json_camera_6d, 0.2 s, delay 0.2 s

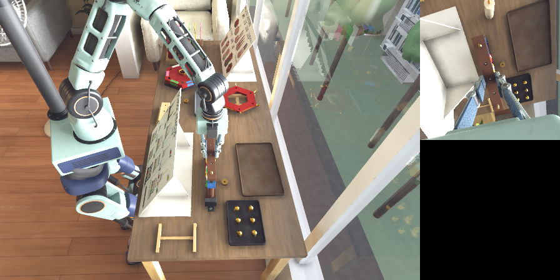R 3 42 932, -2 66 75, 100 -1 3, 27. Base. Camera 921, 2 -66 -75
{"arm": {"position": [0.003, 0.042, 0.932], "rotation": [-0.028, -0.754, 0.656, 0.999, -0.010, 0.031], "gripper": 0.027}, "base": [0.000, 0.000, 0.000]}

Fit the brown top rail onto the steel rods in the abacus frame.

{"arm": {"position": [0.003, 0.042, 0.932], "rotation": [-0.028, -0.754, 0.656, 0.999, -0.010, 0.031], "gripper": 0.044}, "base": [0.000, 0.000, 0.000]}
